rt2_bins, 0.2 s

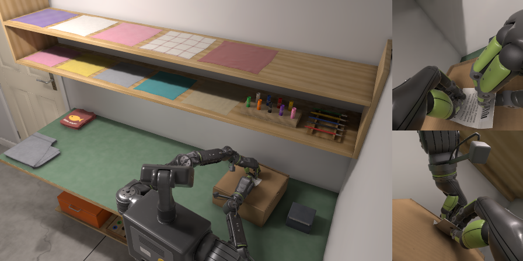R 634 -24 148, 82 3 -58, 57 3 82, 0, tips 15 42 124, 24 53 125, 6 52 125, -10 43 56, -22 42 51. L 713 -25 131, 18 -29 -94, -55 76 -34, 0, tips 13 -44 122, 23 -51 126, 3 -51 126, -12 -51 122, -28 -53 109. Base. Camera -555 -539 1384, 66 47 -58, 58 -81 0

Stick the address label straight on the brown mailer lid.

0 128 128 129 128 128 128 255 128 124 129 129 130 128 128 131 129 128 128 128 128 128 128 128 128 128 128 128 128 255 128 128 128 128 128 128 128 128 128 128 128 128 128 128 128 128 128 128
